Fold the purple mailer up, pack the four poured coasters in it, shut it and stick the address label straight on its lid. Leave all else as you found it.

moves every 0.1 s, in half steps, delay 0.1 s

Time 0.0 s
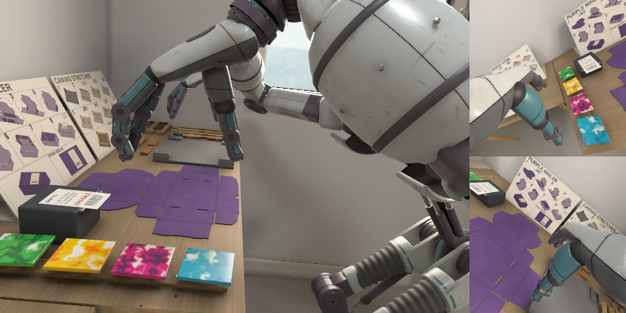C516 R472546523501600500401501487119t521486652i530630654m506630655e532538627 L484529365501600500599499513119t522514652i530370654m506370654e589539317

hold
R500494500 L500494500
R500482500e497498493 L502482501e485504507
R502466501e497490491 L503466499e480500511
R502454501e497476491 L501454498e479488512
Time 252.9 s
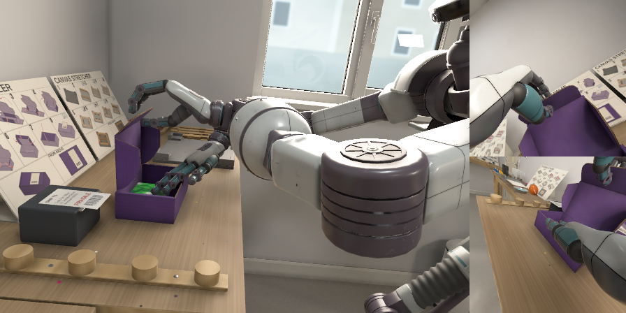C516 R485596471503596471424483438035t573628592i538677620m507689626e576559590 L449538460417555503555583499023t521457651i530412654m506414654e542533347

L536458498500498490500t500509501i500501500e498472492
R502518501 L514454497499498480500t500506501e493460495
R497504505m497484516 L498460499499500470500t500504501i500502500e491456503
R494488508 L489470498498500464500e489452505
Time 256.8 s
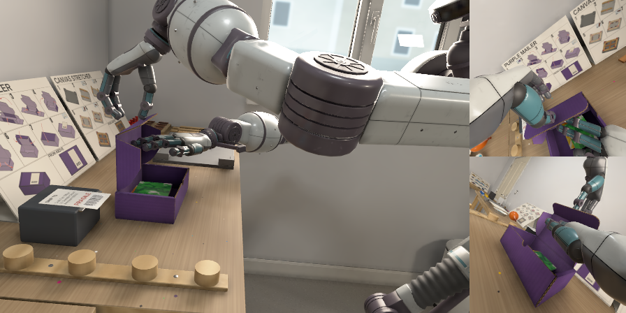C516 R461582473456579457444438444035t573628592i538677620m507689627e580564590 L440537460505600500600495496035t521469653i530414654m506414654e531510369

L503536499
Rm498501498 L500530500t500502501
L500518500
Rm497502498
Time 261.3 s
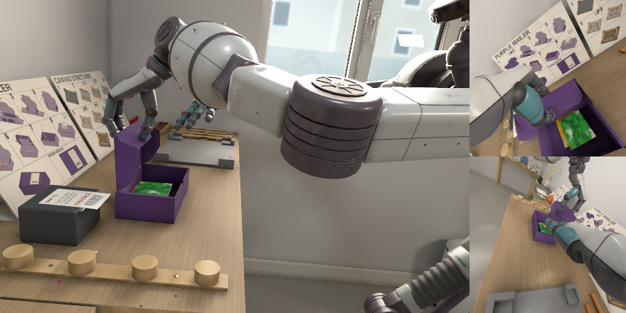C516 R480563531499599485456486411035t573628592i538677620m506689626e588532609 L442550460505600500600495496024t521465652i530420654m506419654e532516366

L548506497500498522500t500499500
L567516495501498530500t500501500i500499500
L571526496502500536500m500499500
L566536497502500536500i500499500m500499500e530538443
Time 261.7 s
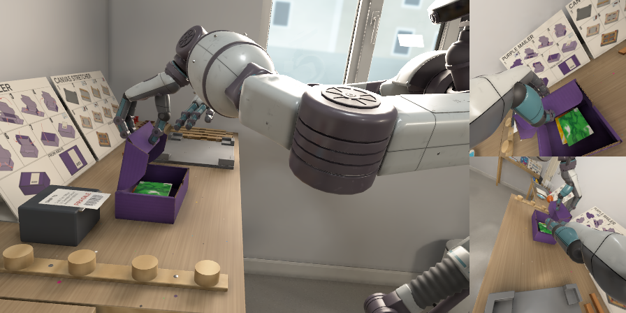C516 R480564531499599485456486411035t573628592i538677620m506689626e588532609 L450552460491600500600509497026t521466653i530419654m506419654e535520358

L558544496501500534500t500500499i500499500m500499500e527536453
L547546498500500529500i500499500m500498500
L537542499500500522500
L520528499501500513500t500498500
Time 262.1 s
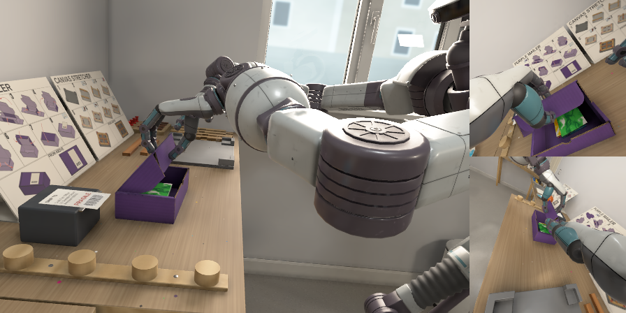C516 R480564531499599485456486411035t573628592i538677620m506689626e588532609 L462559460466594501594534497033t521470652i530417654m506416654e541528348

Lt500497500
hold
Lt500495499m500501499
L498506499i500501499
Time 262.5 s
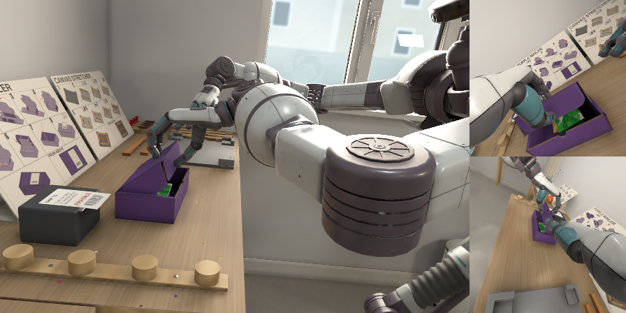C516 R480563531499599485456486411035t573628592i538677620m506689626e588532609 L464562459461592502592539497034t521470653i530416654m506415654e542531346

L506512499499500504500t500495499
L516522499500500510500t500495499i500502499
L517526497500500517500t500499500i500498500m500499500
L514526497500498522500t501497500i500500501m500501500e511526491
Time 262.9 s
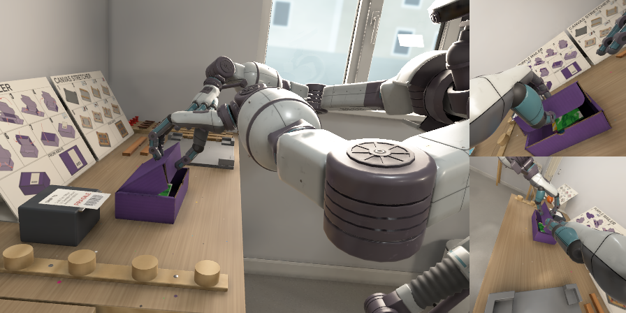C516 R480564531499599485456486411035t573628592i538677620m506689626e588532609 L466564459456590502590544497034t521469652i530415653m506415654e544535345

L510526500500498522500t501496500e509526497
L507524500501500520500i500502500e511524495
L506520499501500516500i500503500m500503500
L503516499501500513500t500495500
